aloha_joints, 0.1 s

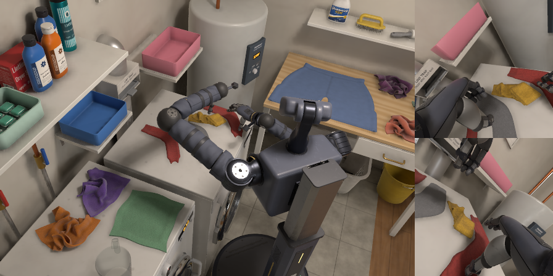R joints 30 20 -42 118 1 -70 37, 571 -42 905, 45 12 -88, 85 23 47, 96, tips 22 -8 125, 22 108 123, 4 107 125, -13 111 120, -30 107 100. L joints 111 34 -105 104 67 -78 85, 587 124 1017, 4 1 -100, -98 -20 -4, 41, tips 15 -19 125, 21 -75 125, 4 -74 125, -13 -76 122, -28 -77 109. Torso joints 640. Base. Camera -680 726 2224, 63 -31 -71, -39 -92 6
[1.940, 0.595, -1.826, 1.823, 1.171, -1.357, 1.489, 0.43, 0.015, -0.019, 0.125, 0.021, -0.075, 0.125, 0.004, -0.074, 0.125, -0.013, -0.076, 0.122, -0.028, -0.077, 0.109, 0.523, 0.350, -0.729, 2.051, 0.009, -1.215, 0.648, 1.00, 0.022, -0.008, 0.125, 0.022, 0.108, 0.123, 0.004, 0.107, 0.125, -0.013, 0.111, 0.120, -0.030, 0.107, 0.100, 0.640, 0.000, 0.000, 0.000]

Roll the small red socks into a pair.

[1.940, 0.595, -1.826, 1.823, 1.171, -1.357, 1.488, 0.43, 0.015, -0.019, 0.125, 0.021, -0.074, 0.125, 0.004, -0.074, 0.125, -0.013, -0.075, 0.122, -0.028, -0.077, 0.109, 0.523, 0.350, -0.728, 2.051, 0.009, -1.215, 0.648, 1.00, 0.015, -0.013, 0.123, 0.021, 0.106, 0.124, 0.004, 0.107, 0.125, -0.013, 0.107, 0.122, -0.028, 0.105, 0.103, 0.640, 0.000, 0.000, 0.000]
